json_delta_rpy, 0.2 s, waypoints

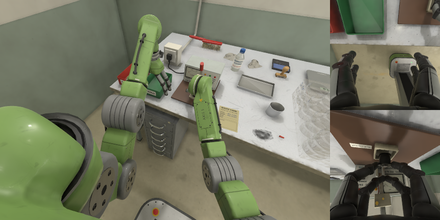R 712 158 68, 70 20 -69, -25 97 2, 25, tips 18 -20 146, 18 21 147, -18 5 145, -18 -5 145. L 545 328 151, 0 0 -100, 0 -100 0, 126, tips 18 74 147, 18 -74 147, -18 -74 147, -18 74 147. Camera 102 37 607, 56 29 -77, 46 -89 0

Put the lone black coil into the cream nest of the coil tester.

{"right": {"position": {"x": -1.4, "y": 0.3, "z": -3.0}, "rotation": {"roll": 1.0, "pitch": -3.1, "yaw": 0.5}, "grip": 0.08, "thumb": {"thumb_x": 0.0, "thumb_y": 11.2, "thumb_z": -3.7}, "index": {"index_x": 0.0, "index_y": -17.2, "index_z": -5.8}, "middle": {"middle_x": 0.0, "middle_y": -14.0, "middle_z": -6.9}, "ring": {"ring_x": 0.0, "ring_y": 14.0, "ring_z": -6.9}}, "left": {"position": {"x": -0.1, "y": 0.1, "z": 0.0}, "rotation": {"roll": 0.1, "pitch": -0.1, "yaw": 0.0}}}
